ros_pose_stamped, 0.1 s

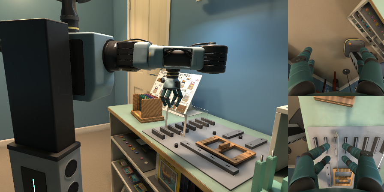R 371 -330 964, 0 0 -100, 78 -62 0, 29, tips 19 -22 131, 19 22 131, -19 23 131, -19 -23 131. L 385 421 1133, 0 0 -100, 0 -100 0, 112, tips 19 66 131, 19 -66 131, -19 -66 131, -19 66 131. Base. Camera -537 -508 1203, 92 33 -21, 34 -94 2
right_pose: {position: {x: 0.3709, y: -0.3299, z: 0.9638}, orientation: {x: -0.900, y: -0.435, z: 0.001, w: 0.002}}
right_gripper: {position: 0.0285}
right_thumb: {thumb_x: 0.0186, thumb_y: -0.0224, thumb_z: 0.1310}
right_index: {index_x: 0.0186, index_y: 0.0224, index_z: 0.1310}
right_middle: {middle_x: -0.0186, middle_y: 0.0225, middle_z: 0.1309}
right_ring: {ring_x: -0.0186, ring_y: -0.0226, ring_z: 0.1310}
left_pose: {position: {x: 0.3848, y: 0.4211, z: 1.1325}, orientation: {x: 1.000, y: 0.000, z: -0.001, w: 0.000}}
left_gripper: {position: 0.1117}
left_thumb: {thumb_x: 0.0186, thumb_y: 0.0661, thumb_z: 0.1311}
left_index: {index_x: 0.0186, index_y: -0.0661, index_z: 0.1310}
left_middle: {middle_x: -0.0186, middle_y: -0.0661, middle_z: 0.1310}
left_ring: {ring_x: -0.0186, ring_y: 0.0661, ring_z: 0.1310}
base: {forward: 0.0000, left: 0.0000, turn_left: 0.000}

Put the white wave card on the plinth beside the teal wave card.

right_pose: {position: {x: 0.3710, y: -0.3288, z: 0.9604}, orientation: {x: -0.900, y: -0.435, z: 0.001, w: 0.002}}
right_thumb: {thumb_x: 0.0186, thumb_y: -0.0228, thumb_z: 0.1309}
right_index: {index_x: 0.0186, index_y: 0.0225, index_z: 0.1310}
right_middle: {middle_x: -0.0186, middle_y: 0.0226, middle_z: 0.1309}
right_ring: {ring_x: -0.0186, ring_y: -0.0227, ring_z: 0.1310}
left_pose: {position: {x: 0.3849, y: 0.4212, z: 1.1326}, orientation: {x: 1.000, y: 0.000, z: -0.001, w: 0.001}}
